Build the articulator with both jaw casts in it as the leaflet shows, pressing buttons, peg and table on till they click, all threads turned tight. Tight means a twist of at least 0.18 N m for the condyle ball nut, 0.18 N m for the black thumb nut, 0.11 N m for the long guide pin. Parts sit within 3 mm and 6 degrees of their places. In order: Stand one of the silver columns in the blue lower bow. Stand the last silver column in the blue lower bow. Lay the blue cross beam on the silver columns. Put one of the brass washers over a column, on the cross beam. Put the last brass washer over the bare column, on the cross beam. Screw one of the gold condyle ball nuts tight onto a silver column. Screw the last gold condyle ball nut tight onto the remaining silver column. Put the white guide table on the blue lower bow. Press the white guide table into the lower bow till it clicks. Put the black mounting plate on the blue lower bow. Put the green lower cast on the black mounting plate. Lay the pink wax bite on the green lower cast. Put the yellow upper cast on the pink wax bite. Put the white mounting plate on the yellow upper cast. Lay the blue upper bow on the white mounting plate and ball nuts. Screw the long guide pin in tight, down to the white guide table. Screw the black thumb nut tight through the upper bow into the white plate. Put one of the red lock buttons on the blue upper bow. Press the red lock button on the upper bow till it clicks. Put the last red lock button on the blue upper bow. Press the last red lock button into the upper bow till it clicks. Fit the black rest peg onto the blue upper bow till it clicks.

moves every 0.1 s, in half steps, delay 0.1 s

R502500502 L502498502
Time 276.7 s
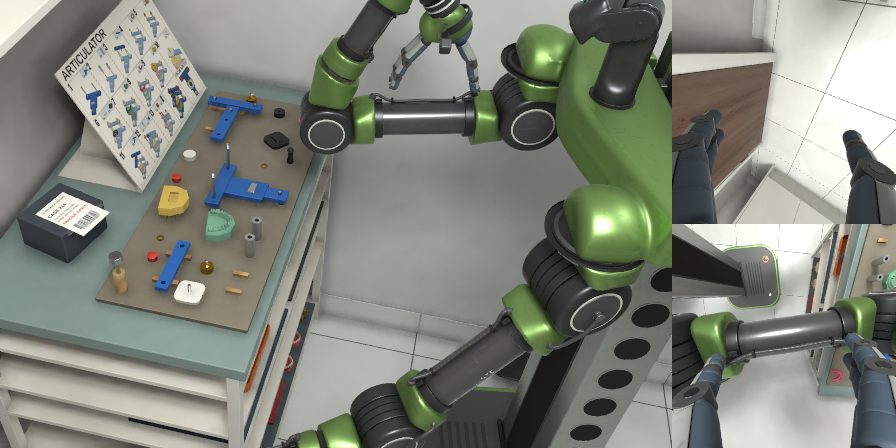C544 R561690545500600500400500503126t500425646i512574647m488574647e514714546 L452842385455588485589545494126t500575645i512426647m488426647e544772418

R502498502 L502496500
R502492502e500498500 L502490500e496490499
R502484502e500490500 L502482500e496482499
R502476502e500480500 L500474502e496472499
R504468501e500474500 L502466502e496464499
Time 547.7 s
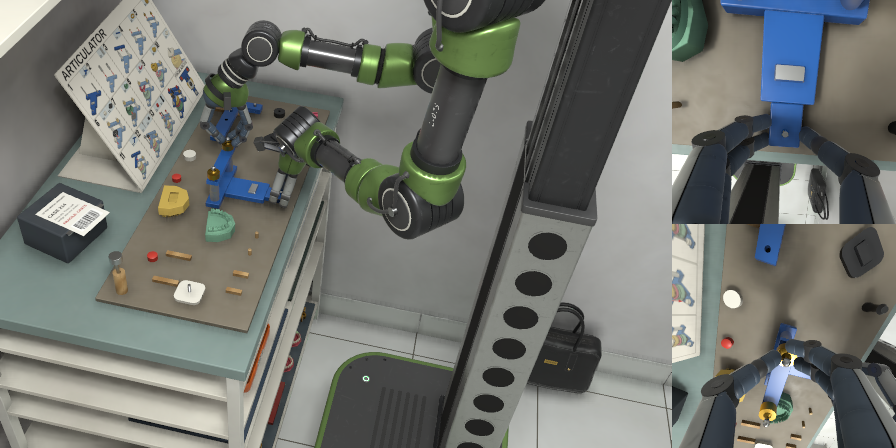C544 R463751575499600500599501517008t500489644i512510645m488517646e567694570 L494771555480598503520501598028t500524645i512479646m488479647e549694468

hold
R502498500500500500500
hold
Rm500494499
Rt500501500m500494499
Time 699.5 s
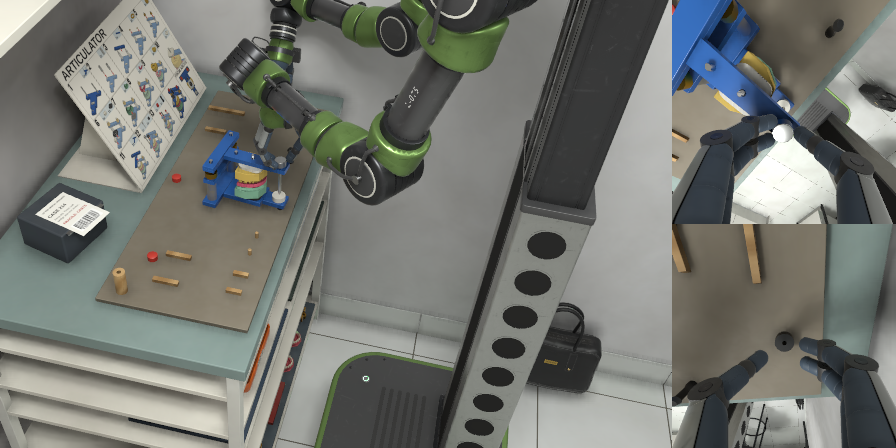C544 R488762633500600500520500598034t500474646i512525647m488525646e553688592 L492744552500600500592500539019t500520645i512484646m488483646e535690482

L500498498500360500500t500500499
L500498498500354500500t500499500
L500498500502352500500
L500498500502352502500
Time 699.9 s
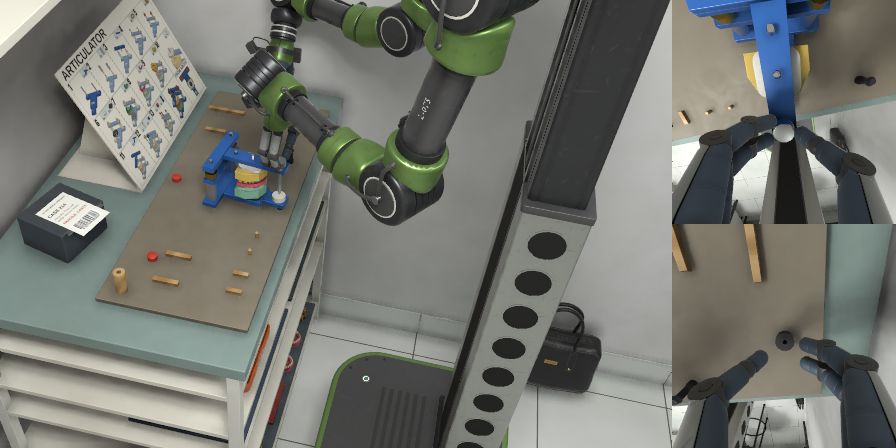C544 R488761633500600500520500598034t500474646i512525647m488525646e553688592 L492744552500600498541502591020t500520645i512484646m488482646e542693474

L500496500502360502500t500501500i500502500m500503500
L500496500504394501500t500498500m500502500
L500496502504442501500t500494498i500505499m500505499
L502498502502514502500t500489496i500507497m500507497
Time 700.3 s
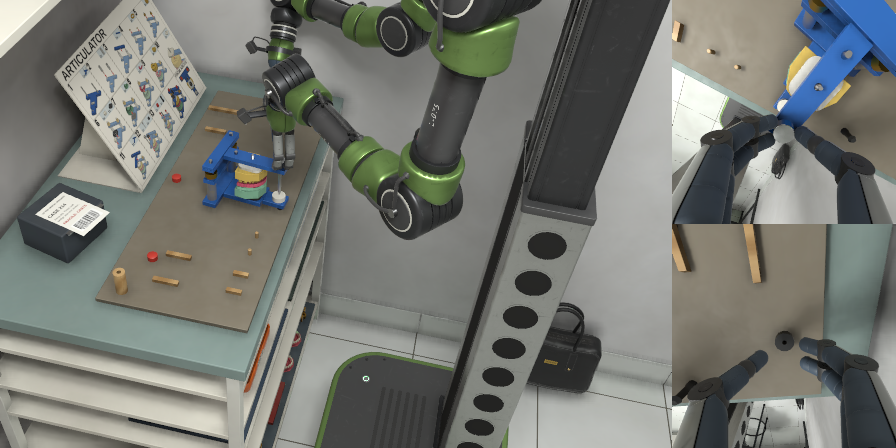C544 R488762633500600500520500598034t500474646i512525647m488525646e553688592 L492744552501600499472501596018t500520645i512485646m488484646e549694467

L504500499500576502500
L504498497500618500500t500491497i500507497m500508497
L504498499502638500500i500507498m500507498
L506496499502646498500
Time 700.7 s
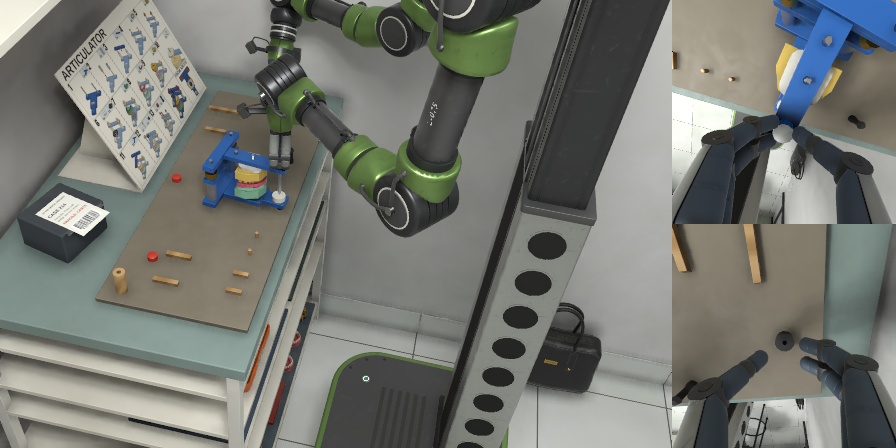C544 R488762633500600500520500598034t500474646i512525647m488525646e553688592 L492745552500600498509502600014t500517644i512486645m488485646e547694468

L506496499504650497500i500506498
L505496497504650497500
L505496497502642498500t500494498i500505498m500505498
L505496495502608498500t500498499i500502499m500502499
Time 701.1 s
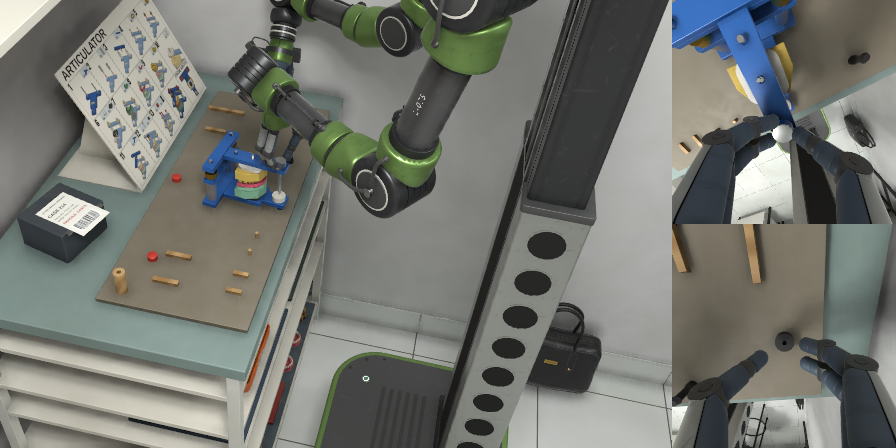C544 R488762633500600500520500598034t500474646i512525647m488525646e553688592 L492744552499600499578501562014t500517644i512486646m488485646e539692477

L504496497502560498500t500501500i500499500m500499500
L504498497500486498500t500502500i500498500m500498500
L502498498500424500500i500499500m500499500
L500498498500380500500
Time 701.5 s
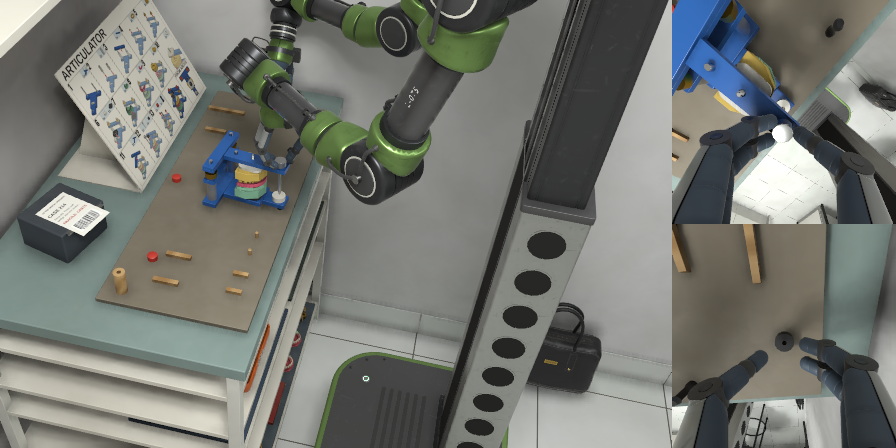C544 R488762633500600500520500598034t500474646i512525647m488525646e553688592 L493744552500600500592500540018t500519644i512484646m488483646e535690482

L500498498500362500500
L500498500502354500500
L500498500502352502500
L500498500502352502500
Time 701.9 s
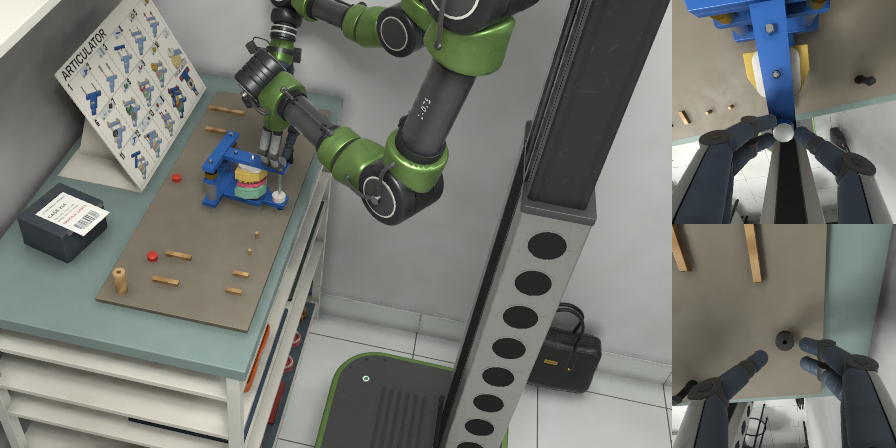C544 R488761633500600500520500598034t500474646i512525647m488525646e553688592 L492744552500600498532502595019t500520644i512484646m488483646e544693472

L500498500502358502500t500503501i500502500m500503500
L500496500504394501500t500499500m500502500
L500496500504442501500t500495499i500504499m500505499
L502496500502514502500t500490497i500507498m500507498
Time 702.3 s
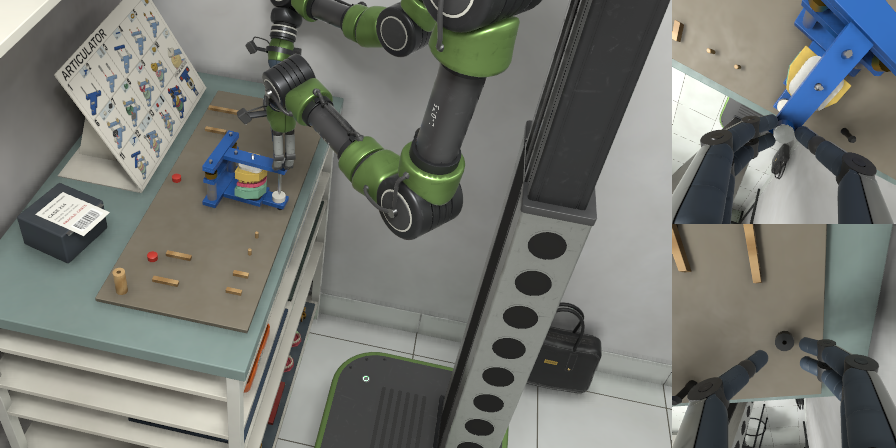C544 R488762633500600500520500598034t500474646i512525647m488525646e553688592 L492744552501600499472501596019t500520645i512485646m488484646e549694467

L504500499500576500500m500507497
L504500499500618500500t500491497i500507498m500508497
L504498499502638500500i500506498
L504498499504646499500
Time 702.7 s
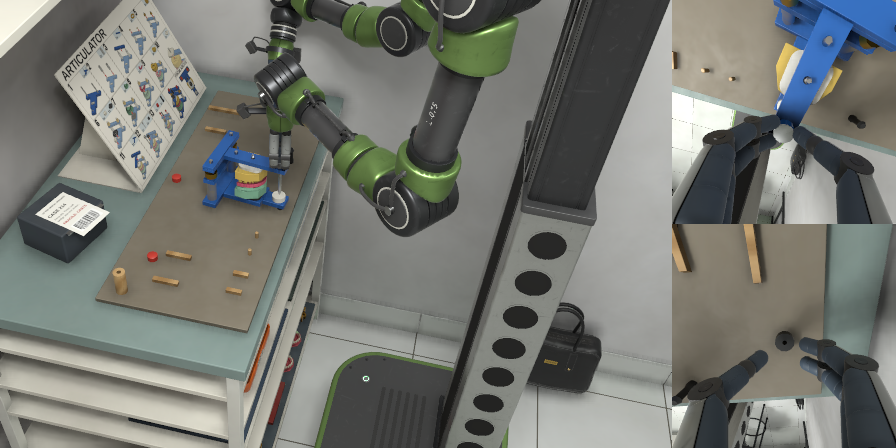C544 R488762633500600500520500598034t500474646i512525647m488525646e553688592 L492744552500600498509502600015t500518644i512487646m488485646e547694469

L505498497504650499500
L505498497502650498500
L505496497502642498500t500494498i500504498m500505498
L505496497502608498500t500498500i500501500m500502500
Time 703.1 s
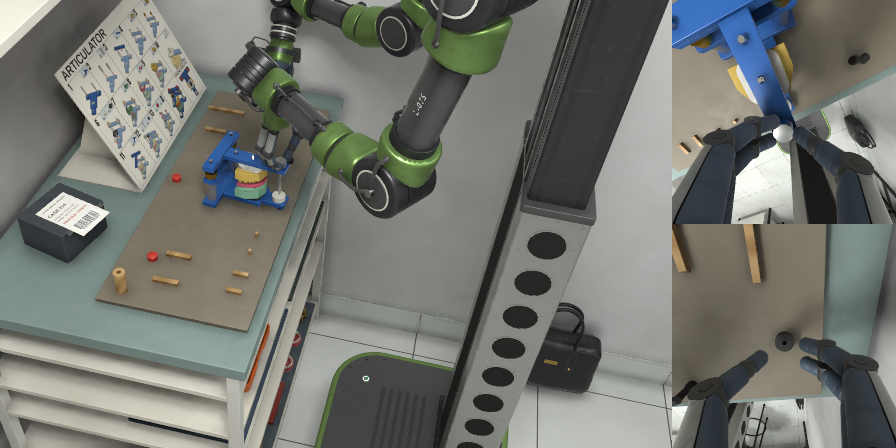C544 R488762633500600500520500598034t500474646i512525647m488525646e553688592 L492745552499600499578501562015t500518644i512487646m488485646e539692476

L504496497502560498500t500501500i500499500m500499500
L504498497500486498500t500502500i500499500m500498500
L502498498500424500500
L502498498500380500500
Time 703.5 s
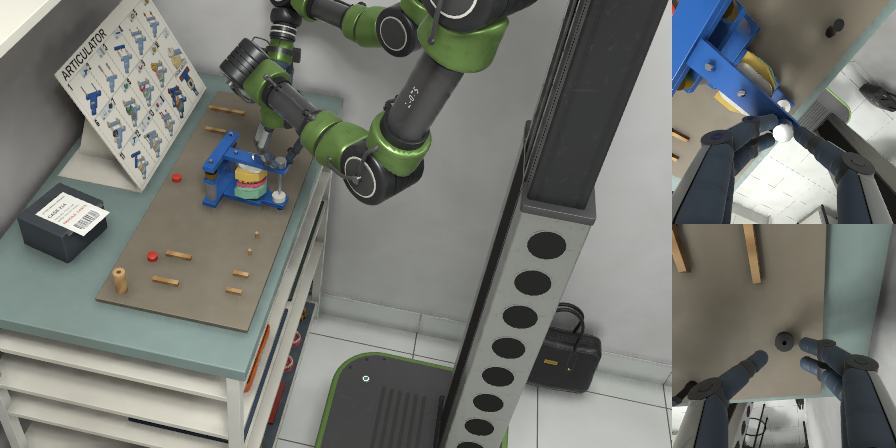C544 R488762633500600500520500598034t500474646i512525647m488525646e553688592 L492744552500600500592500540018t500520644i512485646m488483646e535690482

L500498498500360500500
L500498498502352500500t500498500
L500498500502350500500t500498500
L500498500502350502500
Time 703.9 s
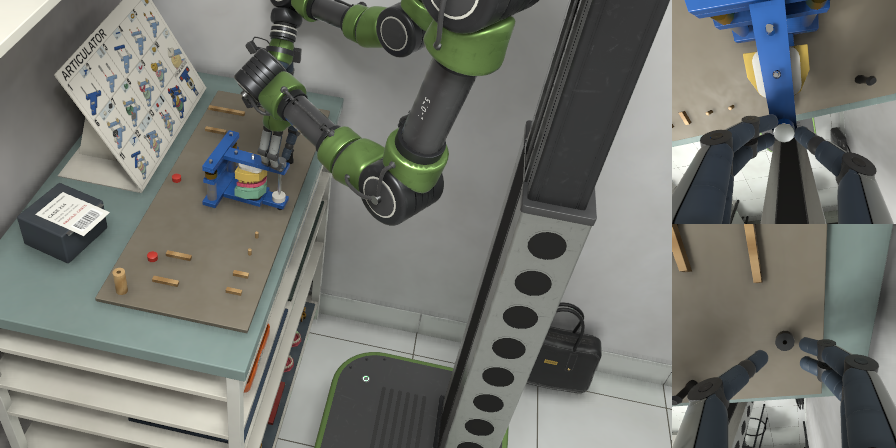C544 R488761633500600500520500598034t500474646i512525647m488525646e553688592 L492745552500600498542502591019t500520644i512485646m488483646e542693474

L498496502504358501500t500502501i500499501m500503501
L498496502505392503500t500498500i500501500m500502500
L498496502505440503500t500494498i500505498m500505498
L502496500502512502500t500489496i500509497m500507497
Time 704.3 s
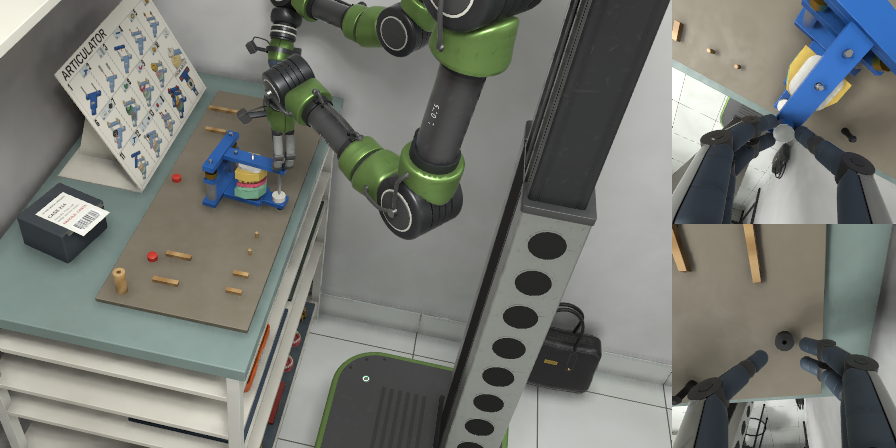C544 R488762633500600500520500598034t500474646i512525647m488525646e553688592 L492744552501600499473501596018t500520645i512484646m488484647e549694467

L502498498502576502500t500494498i500505498m500505498
L504498497502620500500
L504496499502640500500
L504496499502646500500
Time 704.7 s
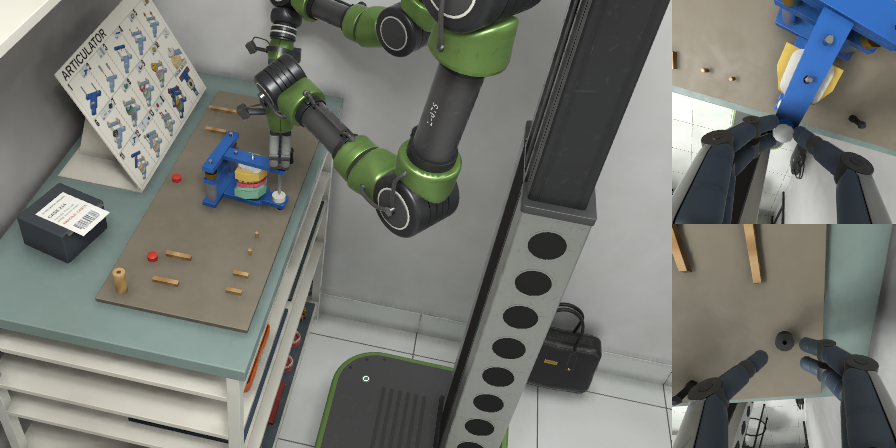C544 R488762633500600500520500598034t500474646i512525647m488525646e553688592 L492745552500600498509502600015t500518644i512486646m488485646e547694468

L504496499504648499500
L504496499504648497500
L504496497502642498500t500496499i500503499m500503499
L504496497502608498500t500499500i500501500m500501500
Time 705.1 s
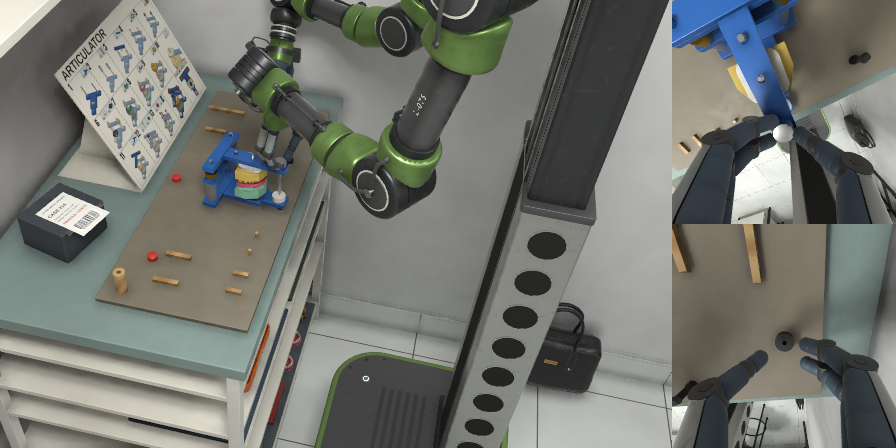C544 R488762633500600500520500598034t500474646i512525647m488525646e553688592 L492745552499600499578501563015t500518644i512486646m488485646e539692476

L504496497502560498500t500501500i500499500m500499500
L504496497500488498500t500502500i500498500m500498500
L502498500500424500500
L502498498500380500500
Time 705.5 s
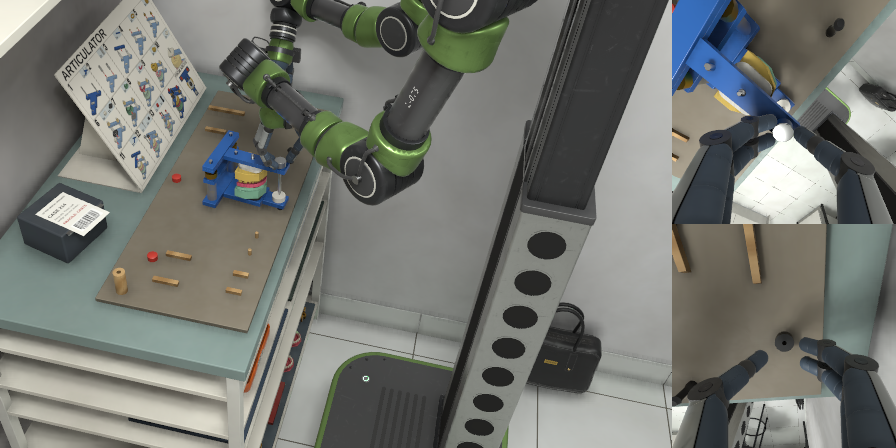C544 R488762633500600500520500598034t500474646i512525647m488525646e553688592 L492744552500600500592500539019t500520645i512484646m488483646e535690482

L500498498500360500500t500499500
L500498498502354500500m500499500
L500498500502352500500
L500498500502352502500
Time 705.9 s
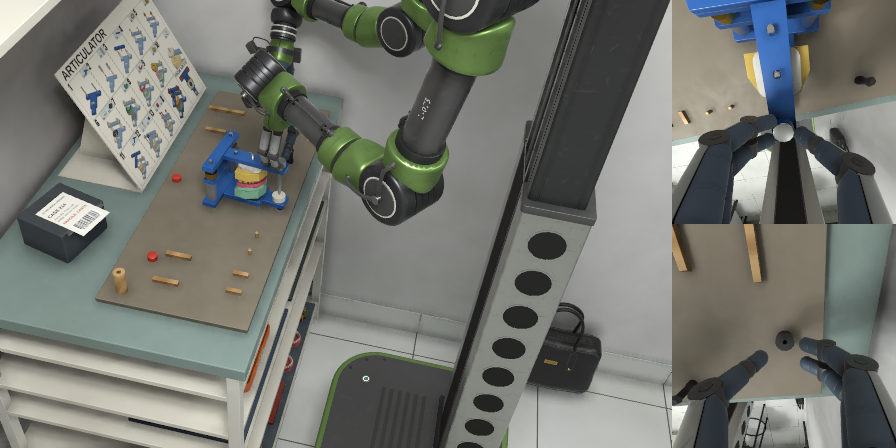C544 R488761633500600500520500598034t500474646i512525647m488525646e553688592 L492744552500600498541501591019t500520645i512483646m488483646e542693474

L500498500502360502500t500502501i500502501m500503501
L500496500504394501500t500498500i500501500m500502500
L500496502504434501500t500493498i500505498m500505498
Lt500489496i500508497m500508497
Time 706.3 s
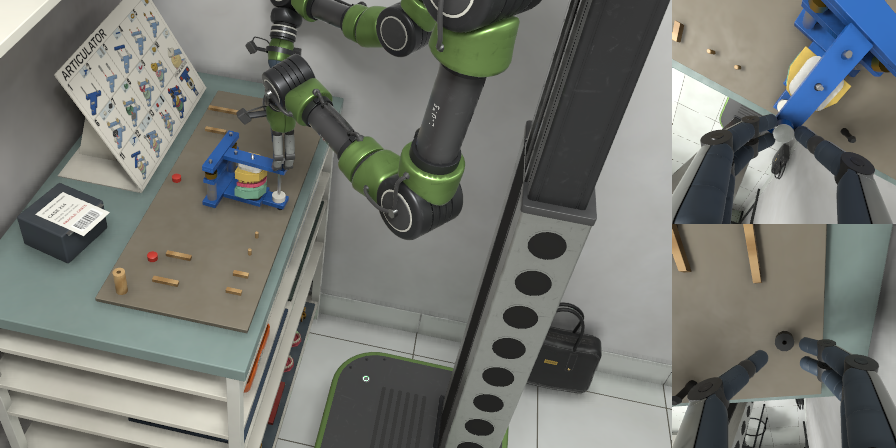C544 R488762633500600500520500598034t500474646i512525647m488525646e553688592 L492744552501600499472501596018t500520645i512484646m488484647e549694467

hold
hold
hold
hold
hold
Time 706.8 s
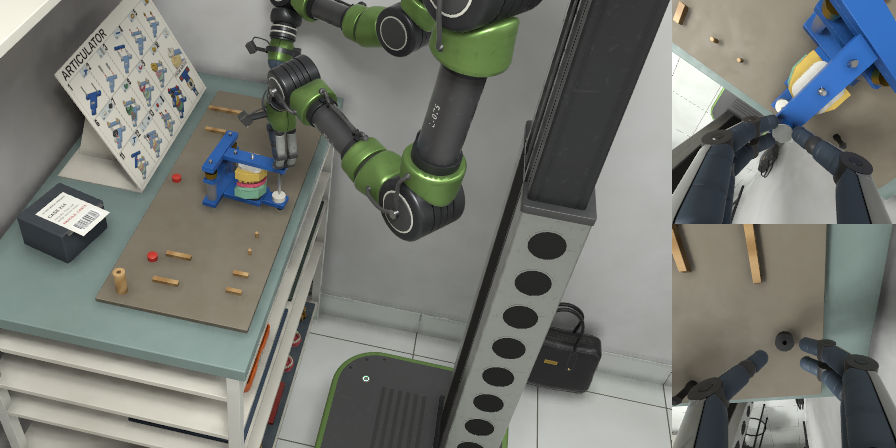C544 R488762633500600500520500598034t500474646i512525647m488525646e553688592 L492744552501600500464500593015t500517644i512486646m488484646e550694466

L504500497500544500500
L504500497500590500500
L504498497500626500500
L504498499502642500500
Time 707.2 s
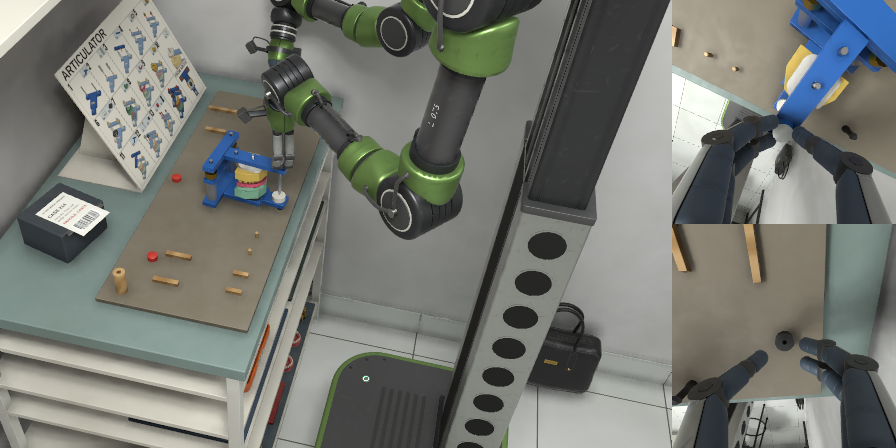C544 R488761633500600500520500598034t500474646i512525647m488525646e553688592 L492744552500600499490501599014t500517644i512486646m488485646e549694467

L504498499502646500500
L506498499504648499500
L506498499504648499500
L505498497502642498500t500494498i500504498m500505498
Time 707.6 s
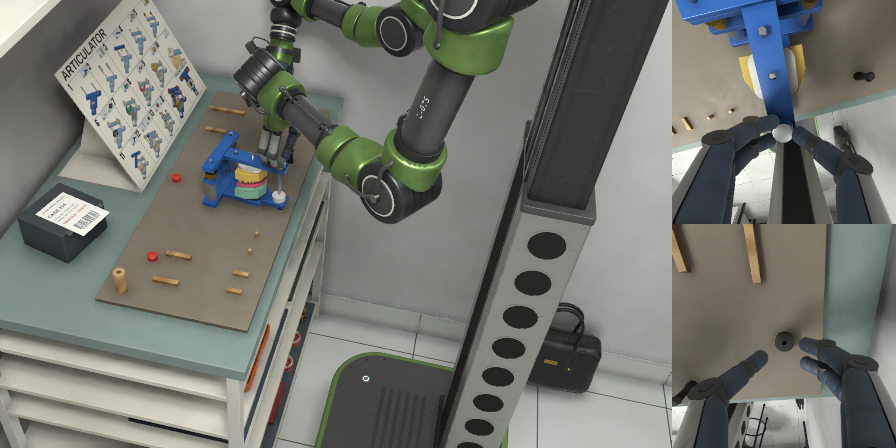C544 R488762633500600500520500598034t500474646i512525647m488525646e553688592 L492745552499600499564501577014t500517644i512486646m488485646e542692474

L505496497502608498500t500498500i500502500m500502500
L504496497500560498500t500501500i500499500m500499500
L504498497500488498500t500502500i500499500m500498500
L502498498500424500500
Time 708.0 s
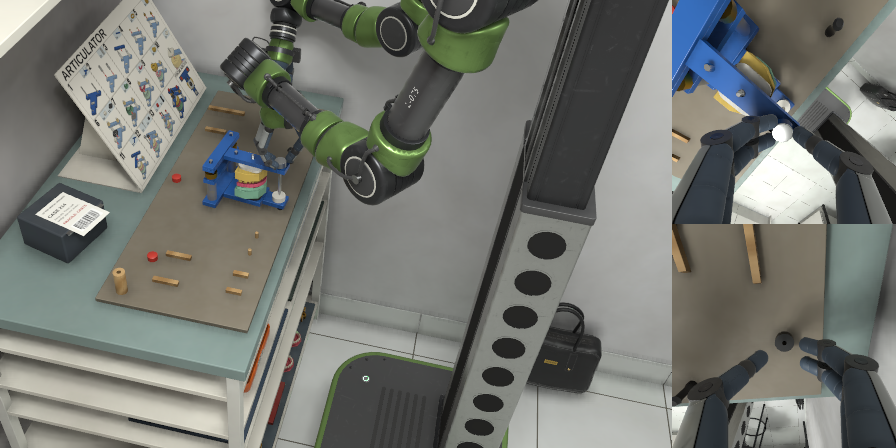C544 R488762633500600500520500598034t500474646i512525647m488525646e553688592 L493744552500600500594500533017t500518645i512484646m488484646e535690482

L502498498500380500500
L502498498502360500500
L500498498502354500500
L500498500502352502500
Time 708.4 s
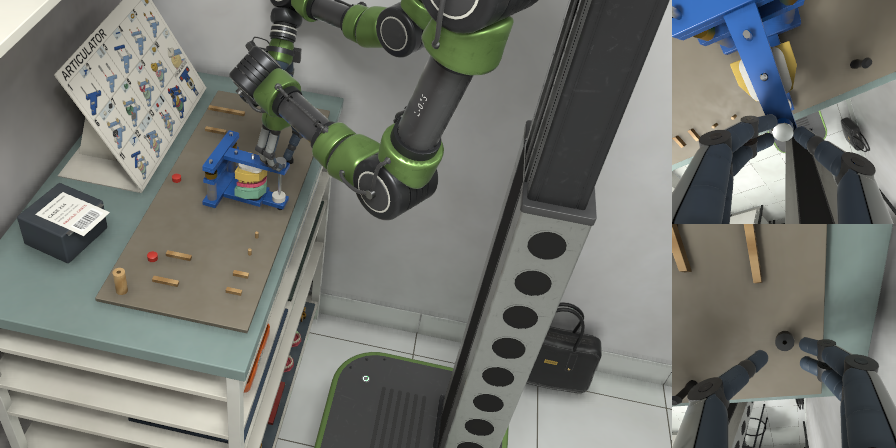C544 R488761633500600500520500598034t500474646i512525647m488525646e553688592 L493744552500600499559501581019t500519644i512484646m488483646e540692476

L498498500502352502500
L498496500505358503500t500503501i500499501m500503501
L498496500505392503500t500499500i500501500m500502500
L500496502505440503500t500494499i500504499m500505499
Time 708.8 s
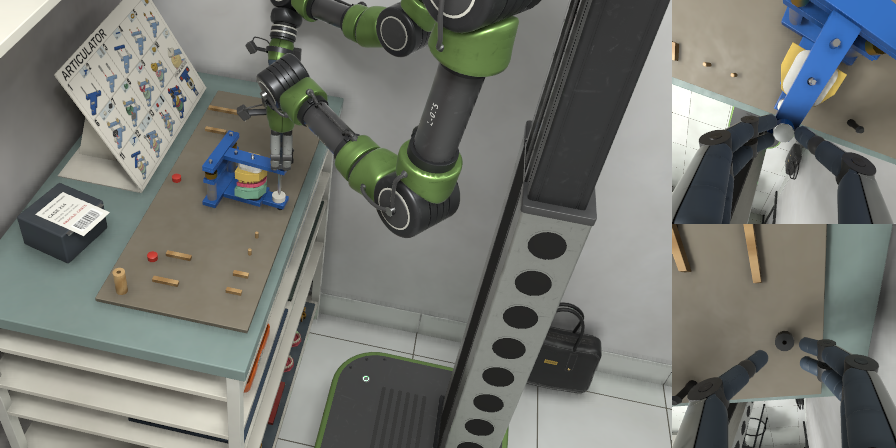C544 R488762633500600500520500598034t500474646i512525647m488525646e553688592 L492745552500600498484502599020t500521645i512484646m488483647e548694468

L502498500504514501500t500489497i500508497m500507497
L504500499502576500500t500493498i500506498m500506498
L504500497500620500500i500505499
L504498499502640500500
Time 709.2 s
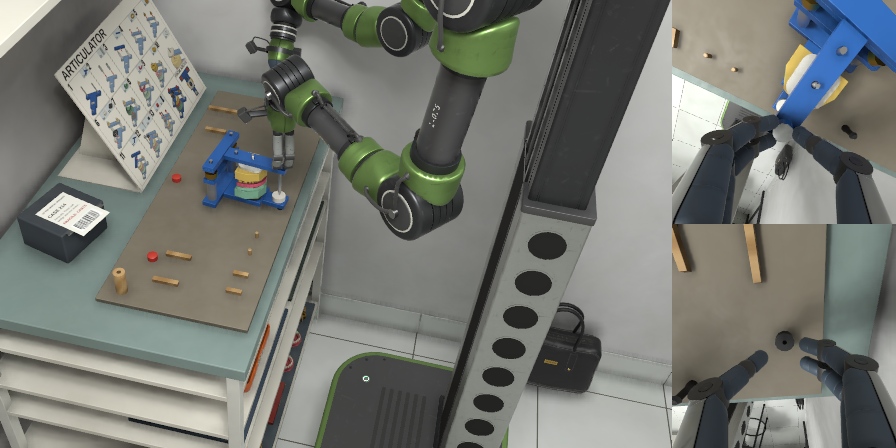C544 R488761633500600500520500598034t500474646i512525647m488525646e553688592 L492745552500600499490501599015t500518644i512486646m488485646e549694467

L504498499502646500500m500504499
L504496499504648499500t500494498i500507498
L504496499504650497500t500493498i500509497
L504496497502644498500t500494498i500508497
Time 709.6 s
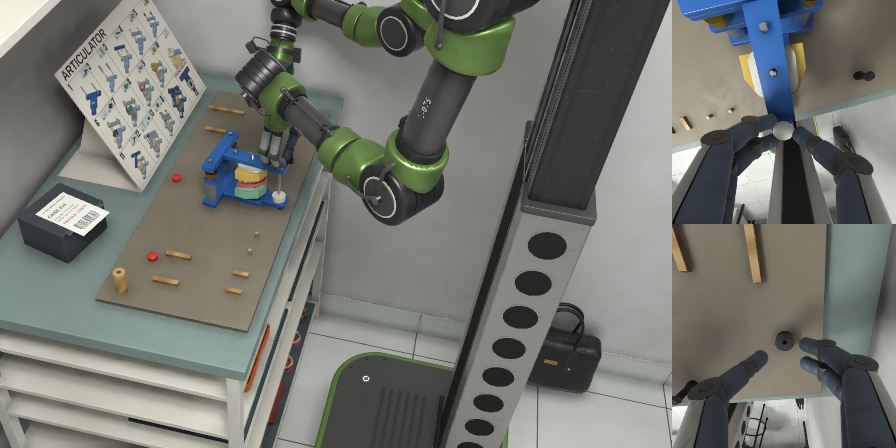C544 R488761633500600500520500598034t500474646i512525647m488525646e553688592 L493745552499600499563501577014t500518644i512484647m488488645e542693474

L502496498502608498500t500498499i500503499m500499500
L502496500500560498500t500501500i500499500m500498500
L502498500500488498500t500503500i500498500m500497500
L502498500500426500500
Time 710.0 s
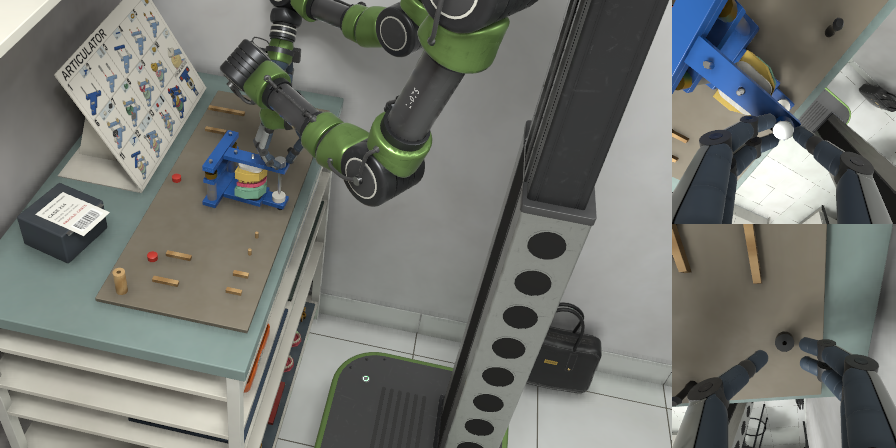C544 R488762633500600500520500598034t500474646i512525647m488525646e553688592 L493744552500600501594500533017t500519644i512482647m488487645e535690481

L500498498500382500500
L500498498500362500500m500499500
L500498498502354500500
L500498500502352500500
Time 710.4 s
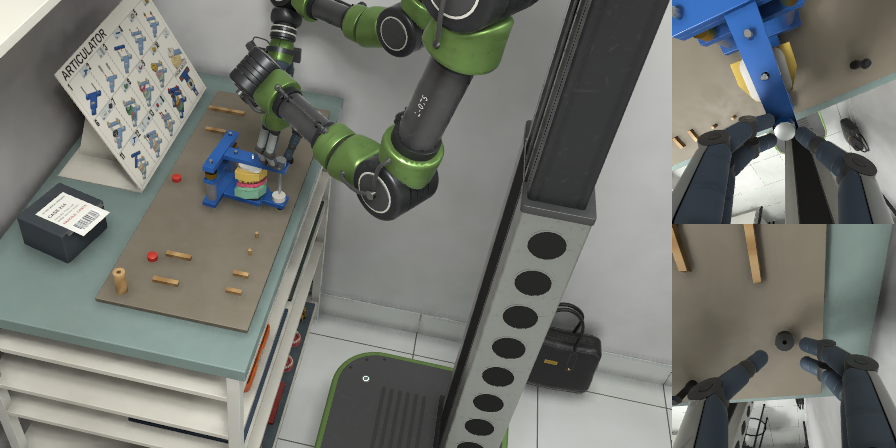C544 R488761633500600500520500598034t500474646i512525647m488525646e553688592 L492744552500600499559501581020t500521644i512481647m488485645e540692476

L500498500502352502500
L500498500502358502500t500502501i500504500m500500501
L500496500504394501500t500499500i500503499
L500496502504442501500t500494499i500506498m500503500
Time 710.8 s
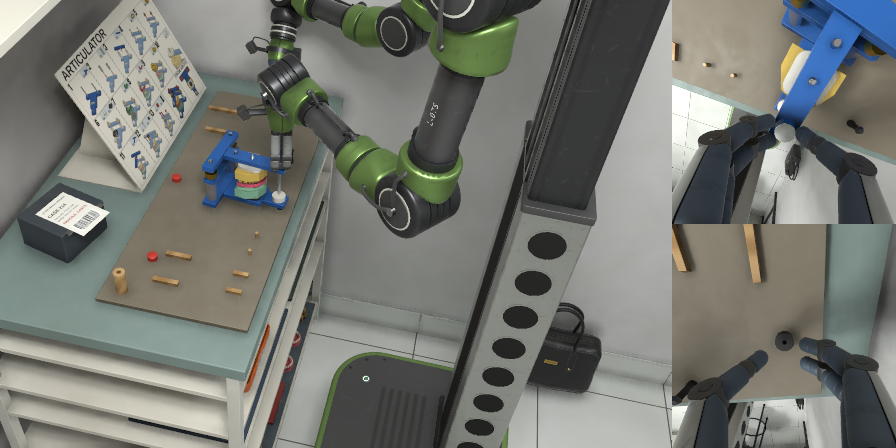C544 R488762633500600500520500598034t500474646i512525647m488525646e553688592 L492745552500600498483502599021t500522645i512483647m488485646e548694468

L502496500504514501500t500489497i500508497m500507498
L504500497500576500500
L504500497500618500500t500495499i500505499m500505498
L504498499502638500500
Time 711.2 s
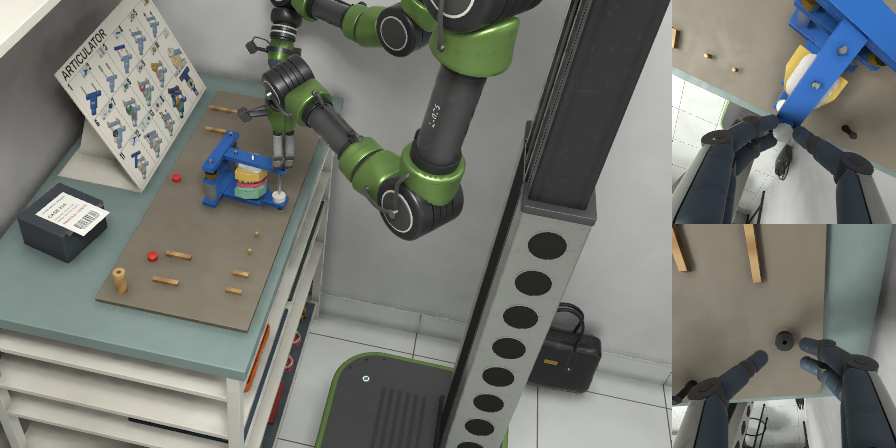C544 R488761633500600500520500598034t500474646i512525647m488525646e553688592 L492744552500600499490501599015t500518644i512486646m488486646e549694467

L504498499504648499500t500494498i500506498m500504499
L504498499504646499500t500493497i500508497
L502496500504622497500t500492497i500510497
L502496500502592498500i500510496
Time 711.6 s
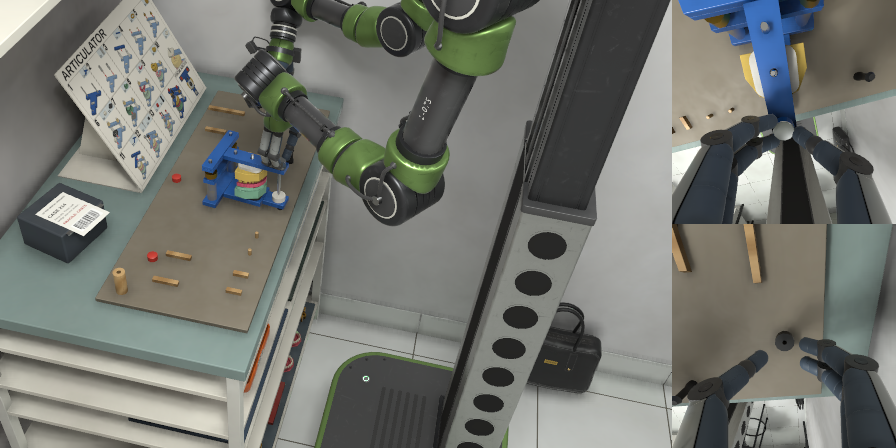C544 R488761633500600500520500598034t500474646i512525647m488525646e553688592 L493745551499600500562501578014t500518644i512484646m488489645e542693473

L502496500502568498500t500492498i500512496
L502496500500556498500
L502496500500552500500
L502498500500548500500t500494498i500510497
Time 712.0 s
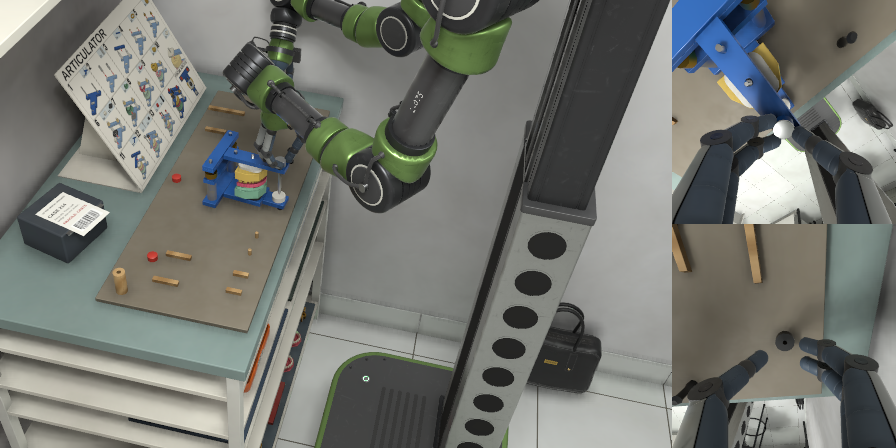C544 R488761633500600500520500598034t500474646i512525647m488525646e553688592 L493744551500600501587500549013t500517645i512484647m488490645e537691479

L502498500500540500500t500498499i500503499
L502498500500520500500t500501500i500499500m500499500
L500498500500472500500t500503500i500498500m500497500
L498498500500420500500m500496500
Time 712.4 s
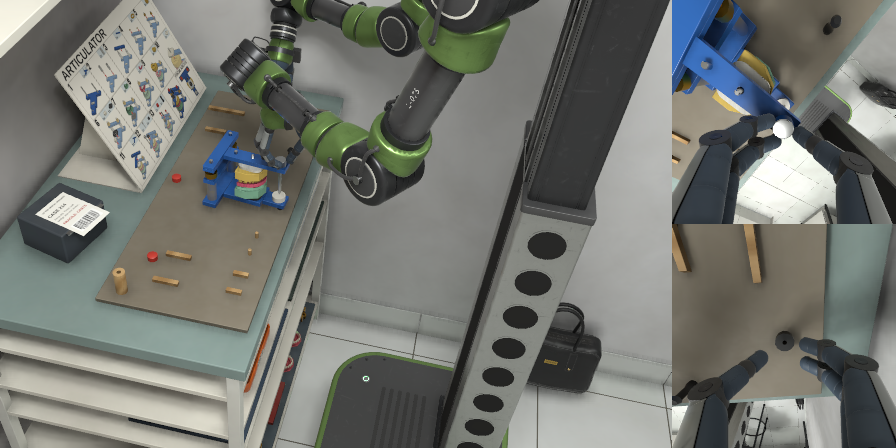C544 R488761633500600500520500598034t500474646i512525647m488525646e553688592 L493744551500600501595500532015t500518645i512482647m488490645e535690482

L498498500500380500500
L500498500500360500500i500499500
L502498498502354500500
L502498498502352500500
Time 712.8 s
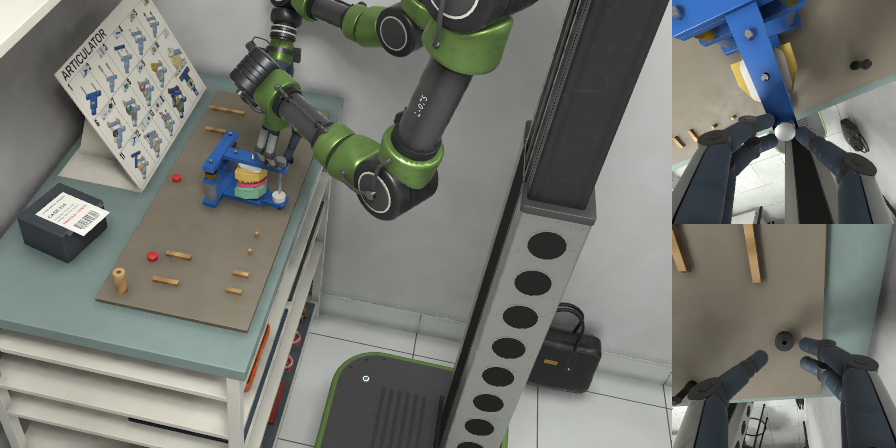C544 R488762633500600500520500598034t500474646i512525647m488525646e553688592 L492745552499600499558501581020t500521645i512481647m488487645e540692476

L500498498502352502500
L500496500504360501500t500502501i500505500m500499502
L498496502504394501500t500498500i500504499m500499501
L500496502504442501500t500494498i500507497m500503499
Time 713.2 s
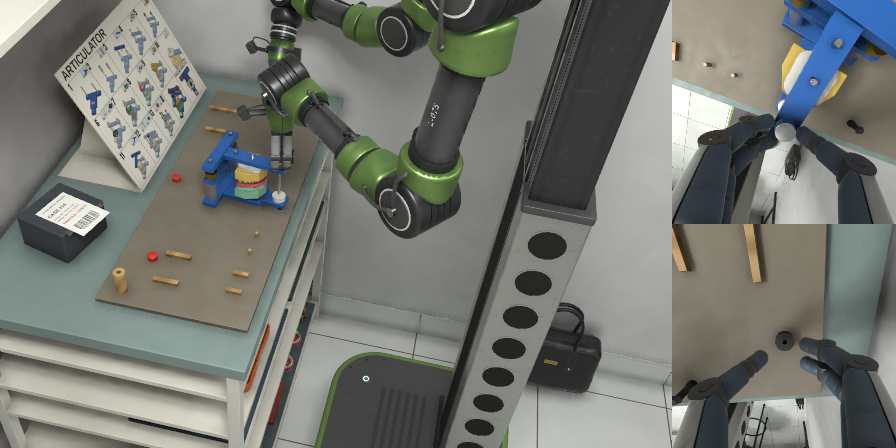C544 R488761633500600500520500598034t500474646i512525647m488525646e553688592 L492745551500600498483502599021t500522645i512482647m488486646e548694468

L502498502502514502500t500488496i500509496m500507497
L504500499500576500500t500492498i500506498m500506498
L504500497500620500500t500495499i500503500m500505499
L504498499502640500500
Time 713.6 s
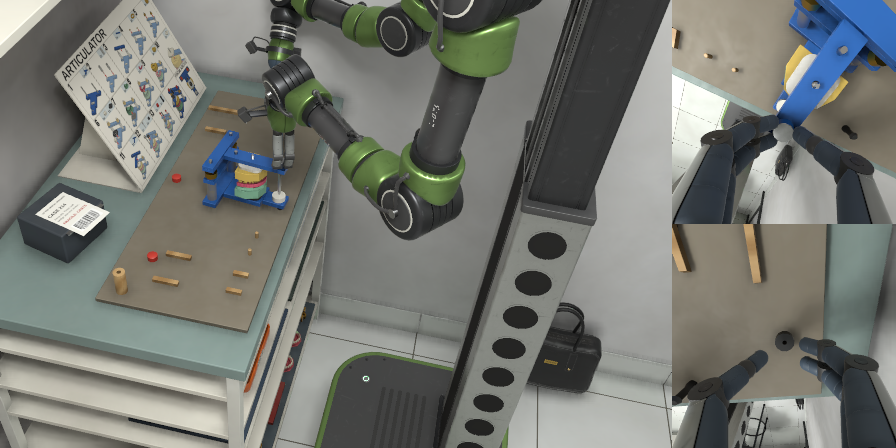C544 R488761633500600500520500598034t500474646i512525647m488525646e553688592 L492745552500600499490501599015t500518644i512486646m488486646e549694467

L504498499504646499500t500495498i500505498
L502498500504650497500t500493498i500508497m500503499
L502496500502650498500t500492497i500509496
L502496498502644498500t500494498i500507497
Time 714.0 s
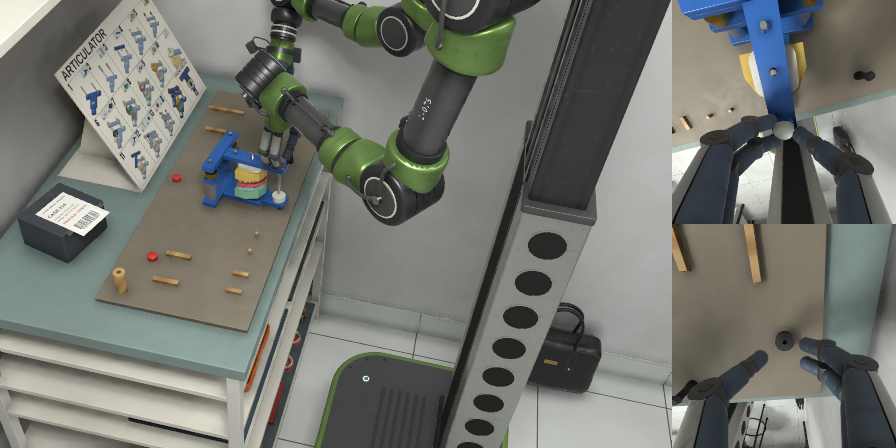C544 R488761633500600500520500598034t500474646i512525647m488525646e553688592 L493745551499600499563501577014t500518644i512484646m488490645e542693474

L502496500502610498500t500499499i500503499m500500501
L502496500502562498500t500501500i500500501m500498500
L502496502500488498500t500503500i500498500m500497500
L502496500500426498500
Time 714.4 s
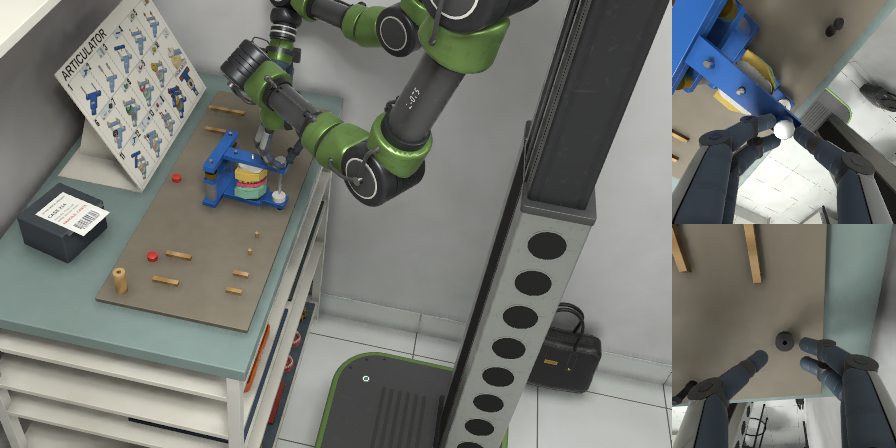C544 R488762633500600500520500598034t500474646i512525647m488525646e553688592 L493745552499600501594500533016t500519644i512483647m488489645e535690481

L500498500500382500500
L500498498502362500500
L500498498502354500500
L500498498502352500500
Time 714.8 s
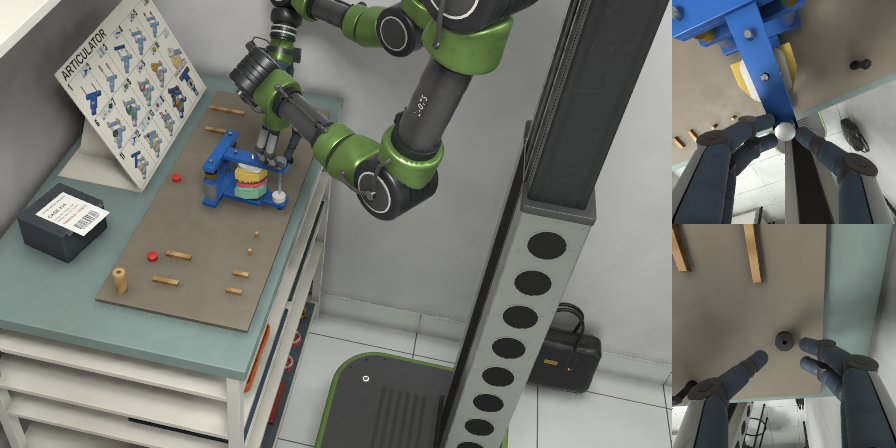C544 R488761633500600500520500598034t500474646i512525647m488525646e553688592 L492745552499600499559501581020t500521644i512481646m488487645e540692476

L500498500502352500500t500499500
L500498500502358502500t500503501i500504500m500499501
L500496502504394501500t500500501i500502500
L500496502505434503500t500495499i500504499m500502500
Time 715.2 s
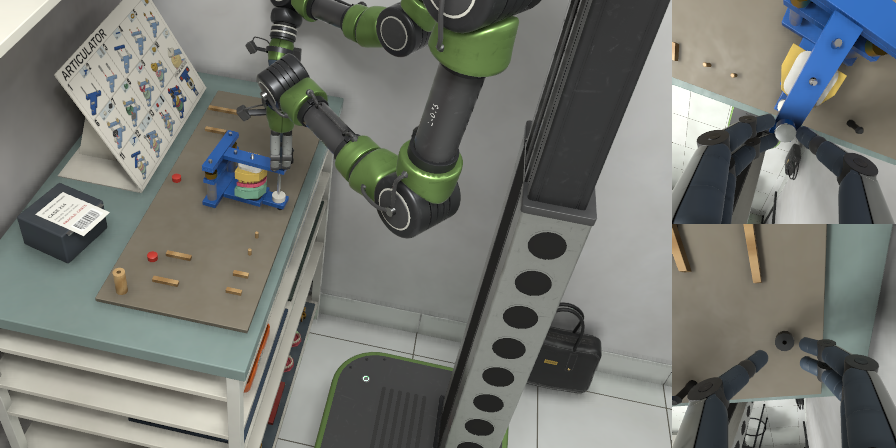C544 R488762633500600500520500598034t500474646i512525647m488525646e553688592 L492745551500600498483502599021t500522645i512483646m488486646e548694468

Lt500489497i500506498m500507498
Li500506498
L502498498500496500500t500495499i500503499m500507498
hold
